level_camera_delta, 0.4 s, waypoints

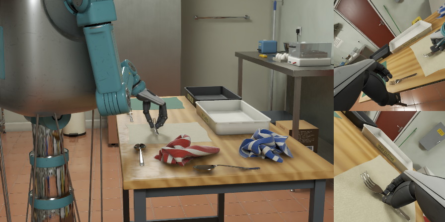R -48 407 1668, 0 100 0, 99 0 13, 2, tips 15 39 124, 22 55 125, 4 56 125. L -250 238 1860, -1 100 0, -87 -1 -49, 45, tips 15 -17 124, 21 -77 125, 4 -77 125. Base. Camera 437, 0 21 98, 100 1 0

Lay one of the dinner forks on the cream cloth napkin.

R501510500500500500498t500506498i499496498m500498499 L500500500500500500501t500500500i500500500m500500500 B500500500
